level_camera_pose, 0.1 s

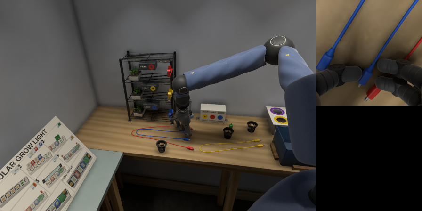R 113 816 945, 8 99 14, -32 -11 94, 21, tips 0 -23 157, 15 21 160, -15 21 160. Base. Camera 820, -3 55 84, 100 5 0
R528704486508599514468489594021t500500500i500500500m500500500 B500500500

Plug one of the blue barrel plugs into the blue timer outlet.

R528705486508599514468489594016t500502501i500496500m500496500
